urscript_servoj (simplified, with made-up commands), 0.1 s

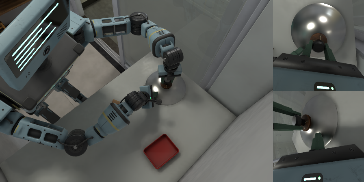R joints 98 -10 -68 68 -118 55 42, 549 254 37, 19 71 -67, 50 -66 -56, 0. L joints 113 51 -71 88 -97 101 159, 572 339 70, 0 0 -100, 83 55 0, 38. Torso joints 318. Base. Camera 706 -201 976, -24 40 -89, 87 50 -1
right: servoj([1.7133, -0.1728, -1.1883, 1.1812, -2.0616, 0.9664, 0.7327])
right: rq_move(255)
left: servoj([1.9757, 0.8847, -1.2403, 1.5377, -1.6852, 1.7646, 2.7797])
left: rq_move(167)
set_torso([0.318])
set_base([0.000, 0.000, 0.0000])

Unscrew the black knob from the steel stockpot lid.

right: servoj([1.7090, -0.1789, -1.1945, 1.1637, -2.0589, 0.9676, 0.7249])
left: servoj([1.9770, 0.8806, -1.2402, 1.5282, -1.6801, 1.7702, 2.7755])
left: rq_move(190)
set_base([0.000, 0.000, -0.0001])
